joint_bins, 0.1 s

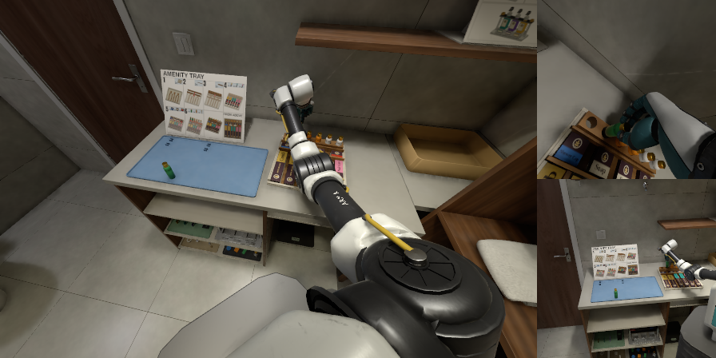R joints 59 25 50 -9 -76 25, 624 -555 134, -5 -12 -99, 71 -70 5, 11, tips 15 32 125, 22 59 124, 3 59 123, -10 40 66, -22 39 59. Torso joints 332. Base. Head -32 47. Camera 83 -47 579, 55 -36 -76, -52 -85 2

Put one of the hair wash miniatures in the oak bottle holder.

128 127 126 126 129 130 0 128 128 128 128 128 128 128 128 128 128 128 128 128 128 128 128 128 128 128 128 128
